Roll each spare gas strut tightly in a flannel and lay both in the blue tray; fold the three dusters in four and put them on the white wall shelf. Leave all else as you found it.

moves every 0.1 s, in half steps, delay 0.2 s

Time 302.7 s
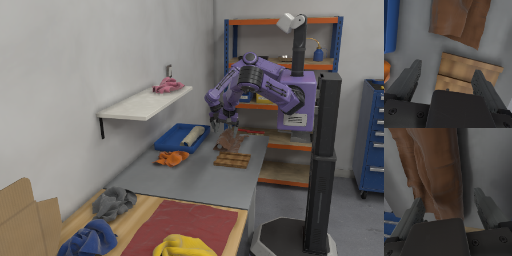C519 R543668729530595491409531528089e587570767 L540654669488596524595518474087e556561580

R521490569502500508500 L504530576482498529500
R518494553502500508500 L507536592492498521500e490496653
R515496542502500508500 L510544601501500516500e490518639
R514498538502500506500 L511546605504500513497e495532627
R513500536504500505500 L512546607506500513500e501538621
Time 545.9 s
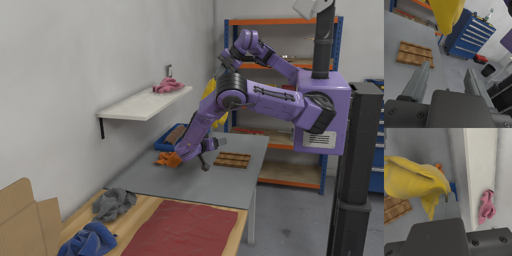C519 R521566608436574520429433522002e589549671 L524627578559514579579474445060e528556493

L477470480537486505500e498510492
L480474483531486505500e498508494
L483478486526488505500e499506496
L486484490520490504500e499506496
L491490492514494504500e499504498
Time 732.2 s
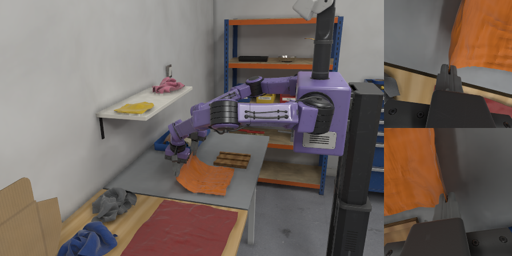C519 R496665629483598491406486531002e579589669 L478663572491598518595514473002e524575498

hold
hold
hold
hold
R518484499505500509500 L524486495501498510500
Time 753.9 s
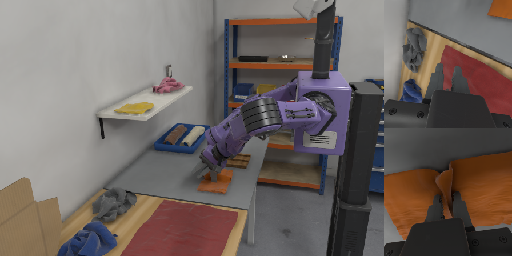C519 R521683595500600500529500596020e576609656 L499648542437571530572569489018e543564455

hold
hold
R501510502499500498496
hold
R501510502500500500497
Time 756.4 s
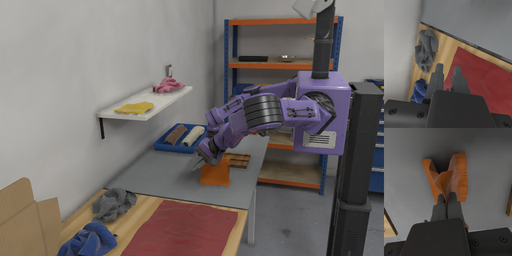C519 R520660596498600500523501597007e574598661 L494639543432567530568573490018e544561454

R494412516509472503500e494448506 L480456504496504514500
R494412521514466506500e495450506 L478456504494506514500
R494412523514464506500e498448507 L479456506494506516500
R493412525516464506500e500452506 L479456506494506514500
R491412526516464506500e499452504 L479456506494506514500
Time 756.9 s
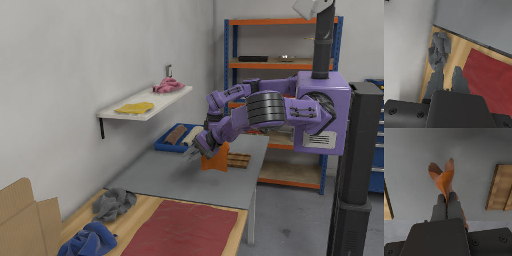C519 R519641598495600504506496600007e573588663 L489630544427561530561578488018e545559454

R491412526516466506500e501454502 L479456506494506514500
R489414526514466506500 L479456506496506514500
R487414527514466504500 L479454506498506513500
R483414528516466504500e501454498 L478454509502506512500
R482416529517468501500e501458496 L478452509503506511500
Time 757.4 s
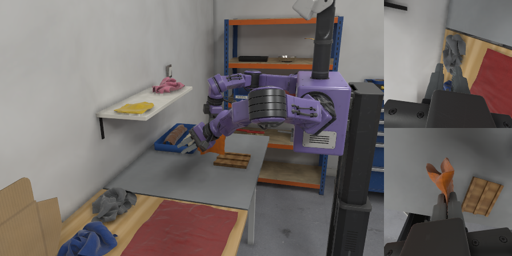C519 R518623603488598513480485597007e573578664 L485621545422555531552584482018e547556454

R480416529517468501500e500460494 L478452509505506511500
R477416528515468502500e500462492 L478452509505506511500
R478418530515468502500e502462493 L478452511505506509500
R480418529515468500500e502462491 L480454510503506510500
R479422527515470500500e502466491 L480454510503506510500
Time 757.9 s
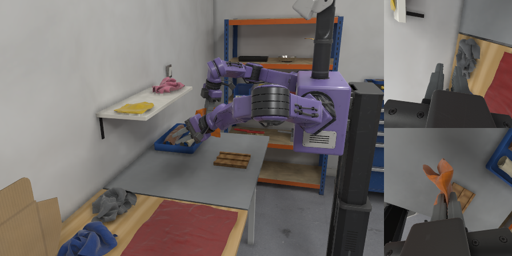C519 R514605609482596520458474587007e574569664 L480611547420548536544588482018e548555453

R485444519511480501500 L485468507502504508500
hold
R497490503502496501500
L500498500
hold
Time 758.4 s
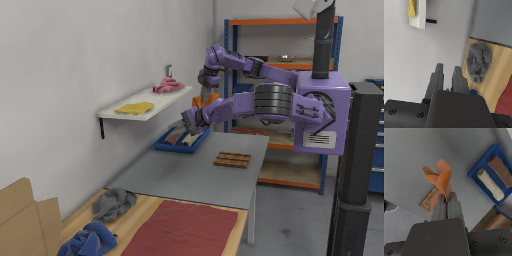C519 R510591614478594525444467576007e574563662 L476603549418542539538591482018e549554452

hold
hold
hold
R490476509506490500500e503482497 L492486502501502504500
R479452519511480501500e504470493 L487472506504504505500
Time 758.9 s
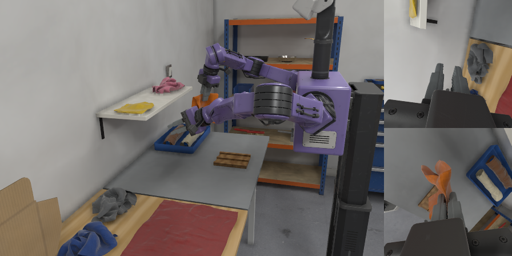C519 R510591614477594525443466575007e574563662 L476603549418542539538591482018e549554452

R466434527515472508500 L482462510504506507500
R456434528518470518500 L485464511504506507500
R449438530518470524500e503500503 L485466511504504507500
R444442529518470526500 L485468511504504507500
R440442531518470526500 L485470511504504507500
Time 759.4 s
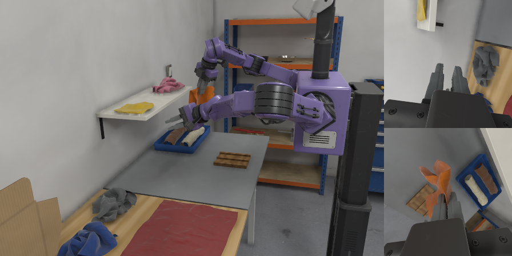C519 R505582618470591528435459564007e575559661 L474598550418538543534592483018e550553452

R440444529518470526500 L485470511504506507500
R439444527519472528500 L485470511502506508500
R441444526517472528500e492532502 L485470511504504505500
R437446527517472528500e492532500 L486472510504504505500
R433452527516472526500e491534498 L487472512504504505500
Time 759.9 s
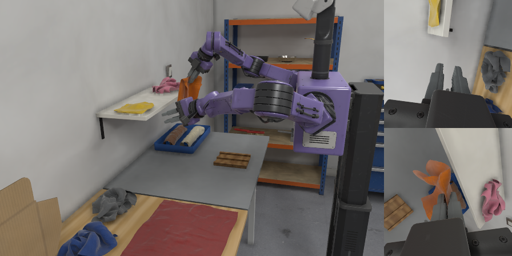C519 R493570624448580530433440543007e574562662 L471592552418533546529594484018e550552453

R424462525516476526500e487528491 L486474515502506506500
R413470522514482527500e488520487 L486476517502506506500
R404480523513488528500e487516483 L484478517502506506500
R398486523511490528500e485516479 L484480517503506503500
R398490521509490529500 L487480519503506503500
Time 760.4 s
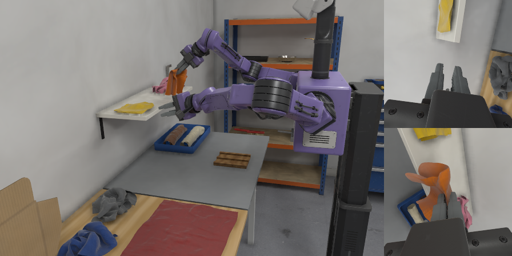C519 R478561629429565527440424524007e572568661 L468586555418529550525596485018e549551454

R401494519509490529500 L489484518503506503500
R410500519508490525500 L492488515
R418504519506492519500e486504475 L493490512
R424510517505494515500e482504468 L497494509500502500500
R427514516504494513500e481506464 L498498509
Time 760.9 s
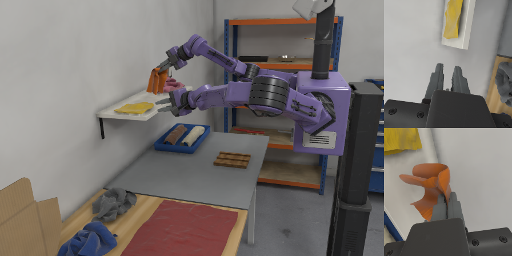C519 R457559634417549526454413515007e568570656 L465582559420526554522597486018e547550457

R431516515504496513500 L498500509500502500500
R431516515502496514500 L498500509
R431516515502496514500 L498500509500502500500
R435514513502496512500 L498500507
R455510510
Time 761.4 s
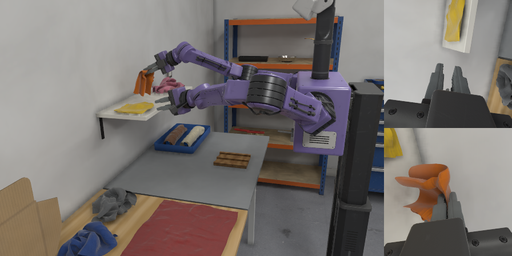C519 R441561638411540524462408510007e565570648 L464582561420526555522597486018e546549458

hold
L502498501
R500498500501498502500
hold
hold
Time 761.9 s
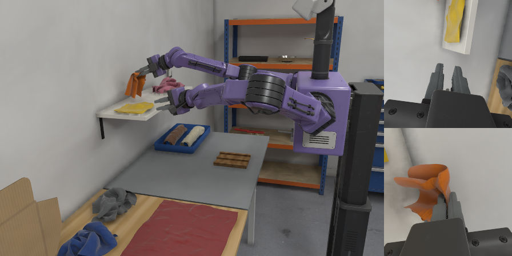C519 R432564640409535523466406509007e562568640 L464582561421526555522597486018e546549459

hold
hold
hold
hold
hold
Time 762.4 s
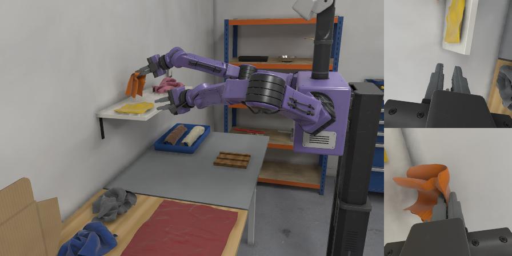C519 R432564640409535522466406508007e562568640 L464582562421526555522597486018e546549459

hold
hold
R502508501
R502516501
R503522503
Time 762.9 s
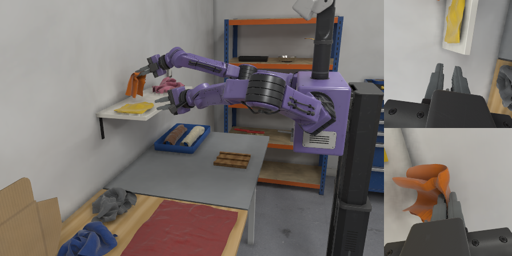C519 R432564640409535522466406508007e562568640 L464581562421526555522597486018e546549459

R505524503
R509522502
R513520496e506522525
R517518493e508524527
R520520492
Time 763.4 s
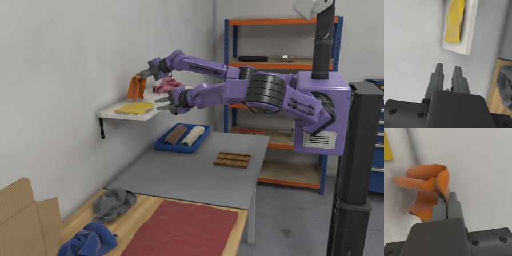C519 R433568640409535522466406508007e563571644 L464581562421526555522597486018e546549459

R520518492
R523520493
R523520493
R525522492
R526524496
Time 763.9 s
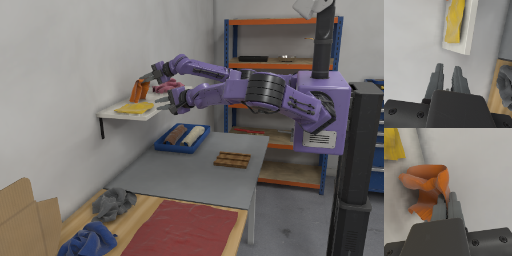C519 R437572639409535522466406508007e565576650 L464581562421526555522597486018e546548459

R526522496
R527524498
R527522498e513526523
R520516496e509518516
R510510499
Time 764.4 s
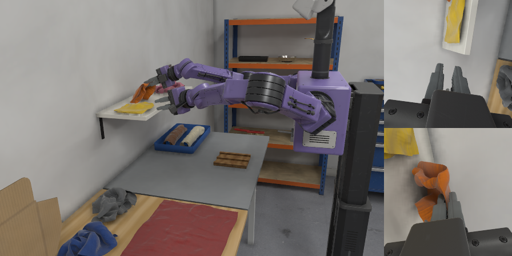C519 R443576638409534522466406508007e568579656 L464581562421526555522597486018e546548459

L500500500
hold
hold
hold
R510506499
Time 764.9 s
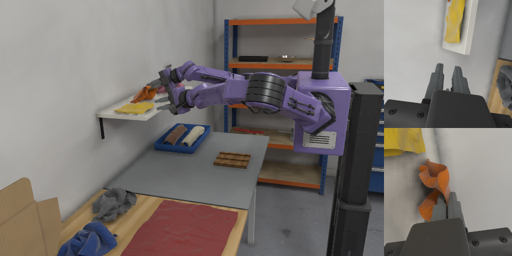C519 R445579637409535522466406508007e569582658 L464582562421526555522597486018e546549459

R518514497501500502500
R524522497
R526524496
R526524496501500502500
R524522495
R522522496501500502500
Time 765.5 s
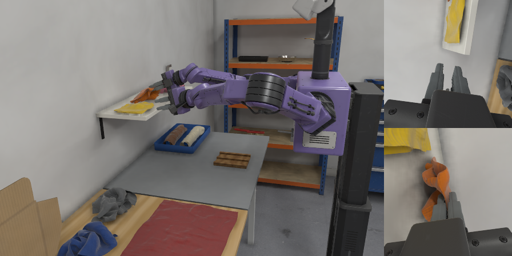C519 R448582637409534522467406508007e571584661 L464582562421526555522597486018e546549459

R520524496501500502500
R518524497e512522511
R516522497
R516522497499500502500
R516520497
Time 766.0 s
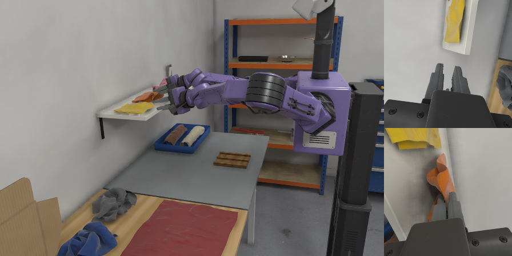C519 R453586636408532522468405508007e574587665 L464582562421526555522597486018e546549459

R516522497
R514520498501500502500
R510514499
R506508500
hold
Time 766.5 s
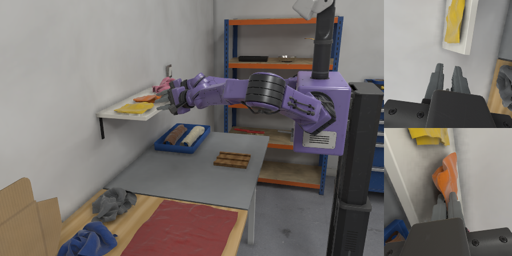C519 R456591635408531522470405508007e577590667 L464582562421526555522597486018e546549459

hold
hold
R499502496500496500500
R498502492500490500500
R497504489500484500500
R496504487500482500500
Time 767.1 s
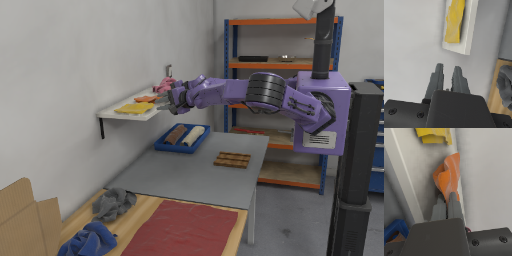C519 R457592635408531522470405508007e577591667 L464582562421526555522597486018e546549459

R496506487500482500500
R496504487500484500500
R497504489
R495502489500498500500
R495502489500504500500
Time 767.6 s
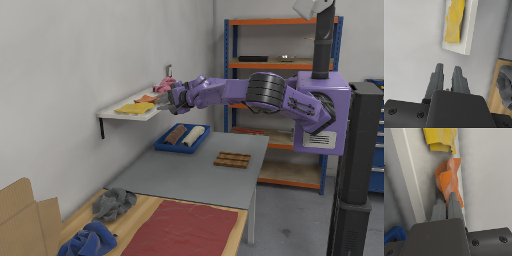C519 R456593632406531511469405504007e579590669 L464582562421526555522597486018e546549459

R495500489500508500500
hold
R498500494
hold
hold
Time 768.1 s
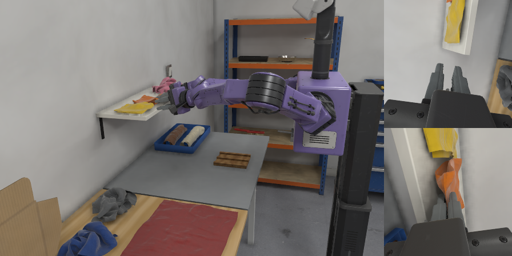C519 R455594630406531512469405505007e577590667 L464581562421526555522597486018e546549459

hold
R500498500500500500504
R500496500500500500514e499504498
R500496500e499504498
R502502499e499506498
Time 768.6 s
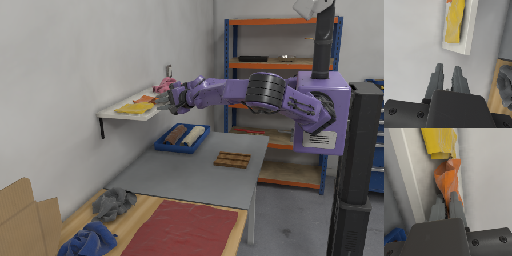C519 R455592630406531513470405505019e577590667 L464582562421526555522597486018e546549459

R502502499499500498500
R504502499
R512502498
R522502497
R530504497
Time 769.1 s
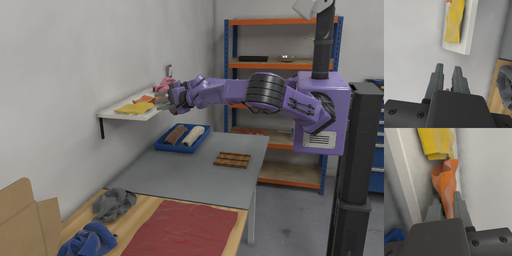C519 R455592630406531513470405504020e577590667 L464582562421526555522597486018e546549459

R534504496
R534502496
R534502496
R532502496
R534502496
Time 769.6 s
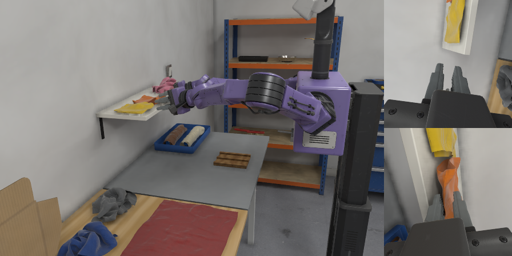C519 R460592629406531513470405504020e579591670 L464582562421526555522597486018e546549459

R543500495e522510518
R554498492e525510520
R562494492e528508523
R560492490e528504523
R542492494
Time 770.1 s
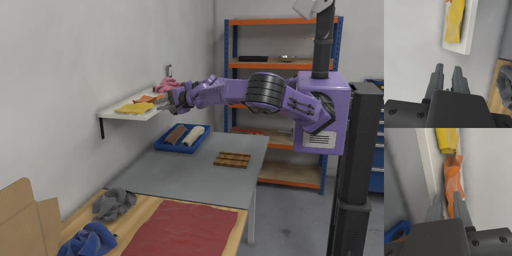C519 R469592628406531513469405504021e583592673 L464582562421526555522597486018e546549459

hold
hold
hold
hold
hold
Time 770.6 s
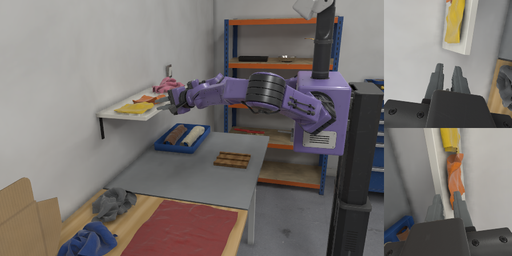C519 R476591627406531513469405505021e587592676 L464581562421526555522597486018e546549459

R513500500499500496500 L499512482506492492500
R523500501500500492504 L495526464512484484503
R532500503499500490500 L493538448516478478500
R535500504499500490500 L493540442518474476500
R537502504498500488500 L493542442520474475500
R535502504498500488504 L493542444520474475503
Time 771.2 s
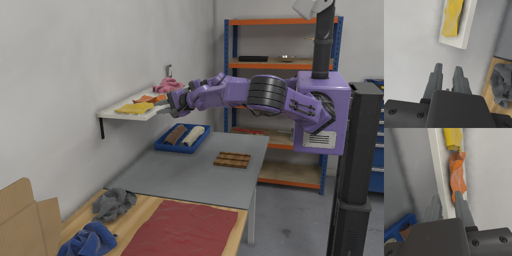C519 R479591627407535513466406505025e588592677 L463585557419529551529595492021e547550457

R535502504498500488500 L492544446518474476500
R535502504498500488500e513498509 L491542444518474476500
R535502506498500488500 L491544444517474474500
R537504504496500487504 L491546444520474475500
R539506505490502486500 L491552442522472477500
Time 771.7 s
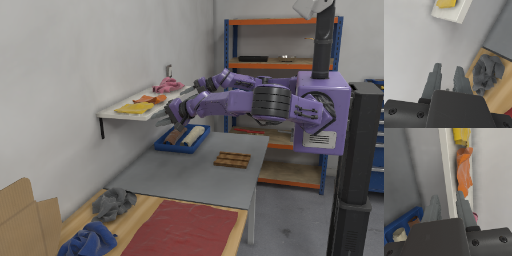C519 R486591628410542512458409506029e592589680 L461594545416537540545588512024e549555452

R540510507479502486500 L489558443525470478500
R542512506472502483500 L486562441527470477500
R542514508469502482505 L487566443529470479500
R544516508468502483500 L485568444529470479500
R544514508468504483503 L487570443529470479500
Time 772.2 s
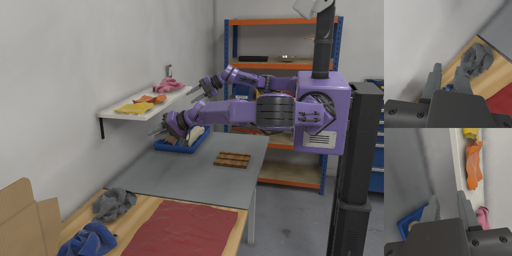C519 R494593629415552508450415515033e596588683 L459605533417546530555575536024e550560449

R544514508468504483500e539498518 L484568442527468479500
R542514508469502482500e538500516 L487568443527468479500
R542514508469502482500 L487570443529468479500
R542514508468502483505 L487570443529470479500
R544514506468502483500 L485570444530470481500
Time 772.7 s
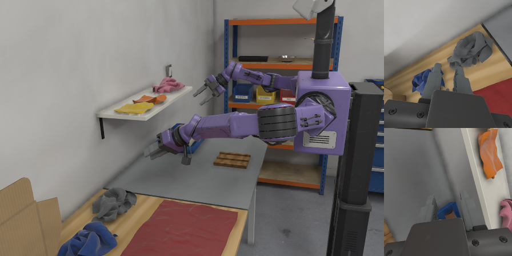C519 R504596631422563497440428535041e605587687 L456619521418553522554557563024e551566446

R543514504468502483500 L484572446528470481500
R540514502469496482500 L480574454526472482500
R538514501470490484500 L477576459523474485500
R537514497472484483500 L472578464521476487500
R537512497471484486500 L471582467519476488500
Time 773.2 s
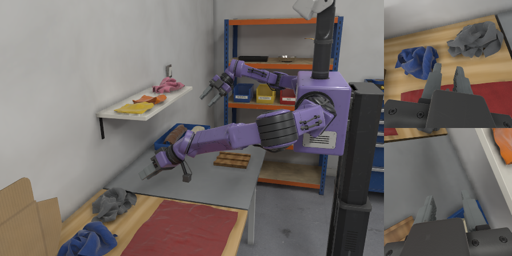C519 R513599632430569482433445550046e614586690 L453635510423561516544534583024e551570446

R534510496471484486500 L470582469521476487500
R536512495471484486500 L470582469521478487500
R536512495471482486500 L472582469519478488500
R536512495471482486500 L472582469519478488500
R534510496471482486500 L472582469519476488500
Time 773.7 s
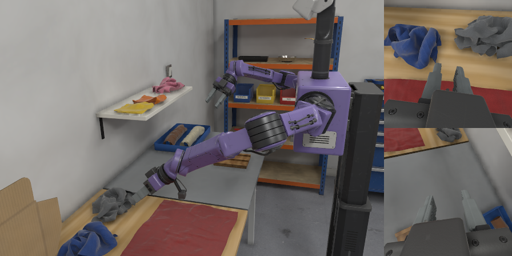C519 R520602631441570460422464552046e624585692 L446652503426566513531516594024e545573451

R534508496473484487500 L473576473519478488500
R524506497481488491500 L482556481514484492500
hold
hold
L500500500
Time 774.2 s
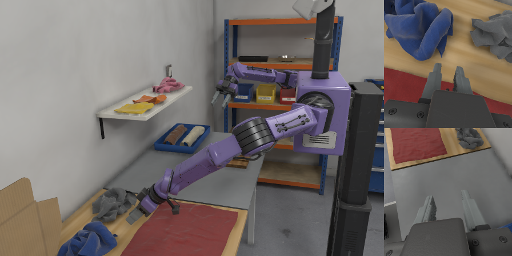C519 R527604630453565440414482547046e630585693 L441668497430571511517501599024e538579458

hold
hold
L480516498500502500509
L463532495500506500516
L450546494500508500500
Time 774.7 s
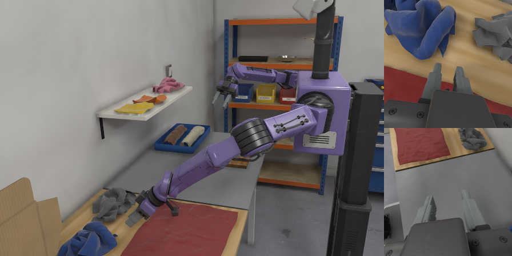C519 R528604630454564438413483547046e630585693 L440669496430571511515499599024e538580459

L448546495500508500500
L454538499
L461526501
L468520504
L470516503
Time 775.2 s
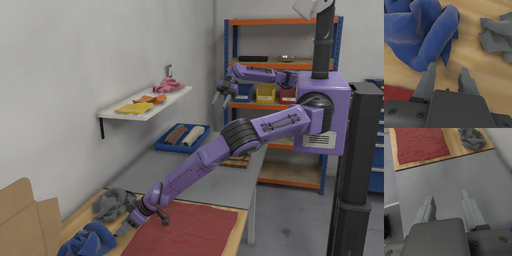C519 R528604630454564439413483547046e630585693 L431678495431571514520499598040e531584470

L471518502
L470514505
L477508507
hold
L495508504500502500500
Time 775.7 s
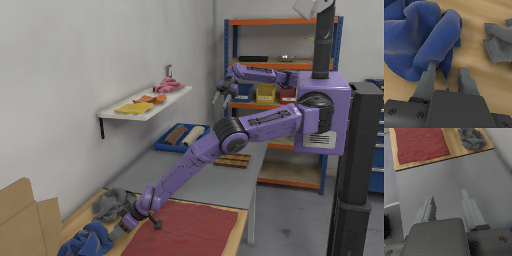C519 R528604630454564439413483547046e630585693 L425681496431571514520499598040e526587485

R498500499 L500506500500502500493
hold
L502506499499500498493
hold
L502506499501500498496
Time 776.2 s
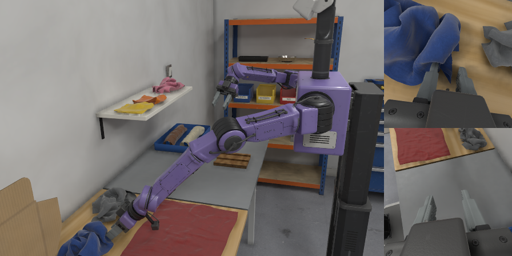C519 R528604630454564439413483546046e630585693 L423681497430570515521500598033e525588488

L502506499502500499500
hold
hold
L502506499499500498493
hold
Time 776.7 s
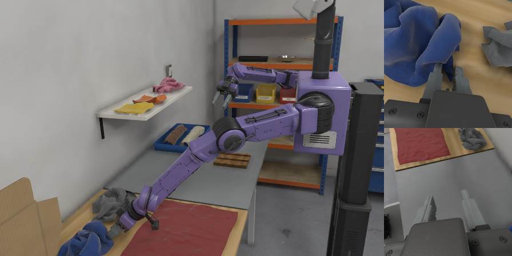C519 R528604630454564439413483547046e630585693 L423681497431570515521500598022e525588489

L502506499499500498494
hold
hold
L503506497502500499497
hold
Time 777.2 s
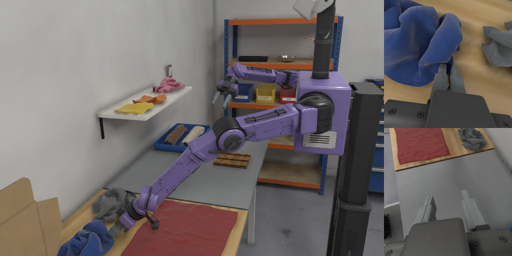C519 R528604630454564439413483547046e630585693 L423681497431571515521500598008e525588489

L504506499500500500505
hold
hold
hold
hold
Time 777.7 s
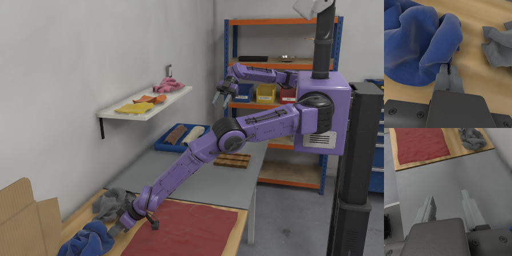C519 R528604630454564439413483547046e630585693 L423681497430570515521500598004e525589488

L501506498501500498497
hold
hold
hold
hold
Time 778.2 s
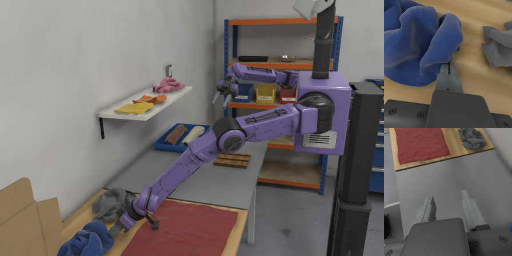C519 R528604630454564439413483547046e630585693 L423681497431570515521499598002e525589489

hold
L508488498499500496500
L511468495498500492500
L512450492497500490500
L514440492497498490500
L516434491497498490500
